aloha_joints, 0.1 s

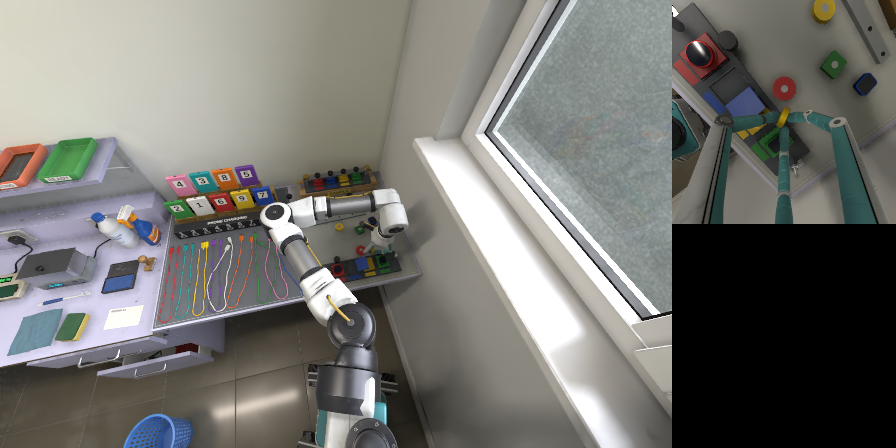R joints 91 45 93 123 -77 -97 -28, -19 -589 62, 11 -15 -98, -75 -67 2, 12, tips 0 -13 199, 9 6 199, -12 7 199. Torso joints 265. Base. Head -84 56. Camera 80 -81 997, 6 -55 -83, -99 -11 0
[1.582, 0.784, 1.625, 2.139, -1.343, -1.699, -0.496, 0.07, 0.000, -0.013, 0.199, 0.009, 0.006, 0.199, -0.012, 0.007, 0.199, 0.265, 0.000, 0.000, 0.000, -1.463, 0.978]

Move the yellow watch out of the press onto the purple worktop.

[1.560, 0.831, 1.666, 2.152, -1.153, -1.698, -0.922, 0.00, 0.000, -0.004, 0.197, 0.005, -0.001, 0.197, -0.007, 0.001, 0.196, 0.265, 0.000, 0.000, 0.000, -1.461, 0.978]
